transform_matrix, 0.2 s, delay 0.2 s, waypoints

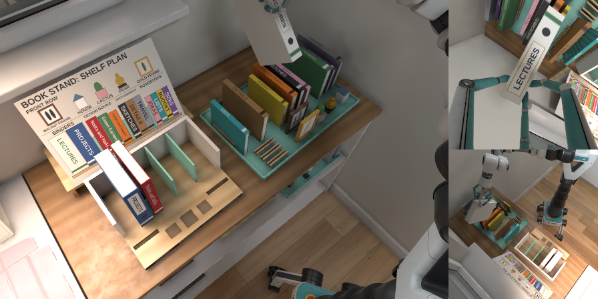R 523 -621 431, 45 -25 -86, 47 88 -1, 36, tips 0 -40 198, 14 11 196, -10 11 196. Base. Camera 350 214 1007, 18 -49 -85, -94 -34 0
matrix: -0.757 0.471 0.452 0.523 0.399 0.882 -0.251 -0.621 -0.516 -0.009 -0.856 0.431; gripper: 0.036; thumb: 0.000 -0.040 0.198; index: 0.014 0.011 0.196; middle: -0.010 0.011 0.196
base: 0.000 0.000 0.000

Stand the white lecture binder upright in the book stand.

matrix: -0.766 0.495 0.409 0.547 0.433 0.869 -0.242 -0.556 -0.475 -0.008 -0.880 0.440; gripper: 0.020; thumb: 0.000 0.000 0.187; index: 0.009 -0.017 0.188; middle: -0.012 -0.016 0.191
